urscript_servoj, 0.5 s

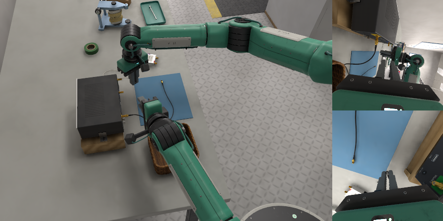R joints 51 58 -44 64 -112 88 -130, 633 -620 55, 4 1 -100, 80 60 4, 8. L joints 57 -19 -68 58 -128 27 78, 608 -420 160, 31 -89 -34, 2 -35 94, 14. Torso joints 689. Camera 593 180 907, -6 -60 -80, -99 11 0
servoj([0.8877, 1.0165, -0.7744, 1.1105, -1.9490, 1.5398, -2.2634]) # right
rq_move(236) # right
servoj([0.9861, -0.3285, -1.1897, 1.0159, -2.2364, 0.4734, 1.3549]) # left
rq_move(222) # left
set_torso([0.689])

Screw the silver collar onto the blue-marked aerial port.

servoj([0.9038, 1.0332, -0.7461, 1.1527, -1.9494, 1.6189, -1.8611]) # right
rq_move(255) # right
